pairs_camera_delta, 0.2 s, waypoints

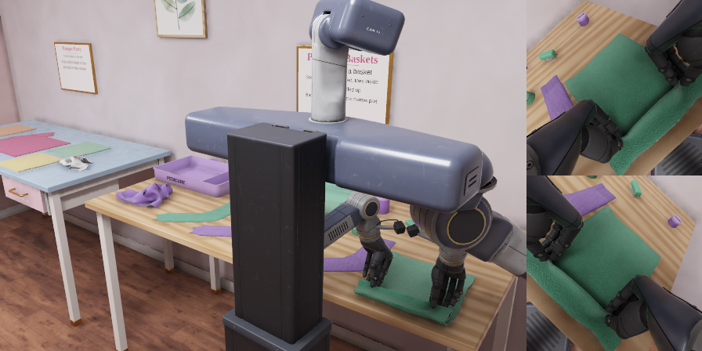R 444 328 1240, -24 97 3, 42 8 90, 0, tips 15 33 124, 21 48 125, 4 46 125, -12 47 122, -28 49 109. L 316 299 1333, -19 98 -1, -70 -14 -70, 0, tips 14 -34 124, 19 -48 125, 3 -47 124, -12 -47 122, -27 -49 109. Base. Camera 751, -2 -95 -32

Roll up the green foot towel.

R: position x=+1 y=+0 z=+0 rotation rx=+0.0 ry=+0.0 rz=-0.1 thumb thumb_x=+2 thumb_y=+19 thumb_z=-7 index index_x=-2 index_y=-10 index_z=-4 middle middle_x=+0 middle_y=-2 middle_z=-3 ring ring_x=-1 ring_y=+3 ring_z=+1 little little_x=+0 little_y=+3 little_z=+0 | L: position x=+0 y=-1 z=+0 rotation rx=+0.1 ry=+0.0 rz=+0.0 thumb thumb_x=+2 thumb_y=-18 thumb_z=-7 index index_x=+1 index_y=+10 index_z=-5 middle middle_x=+1 middle_y=+1 middle_z=-1 ring ring_x=-1 ring_y=-2 ring_z=+0 little little_x=-1 little_y=-2 little_z=+1 | base forward=+0 left=+0 turn_left=+0.0
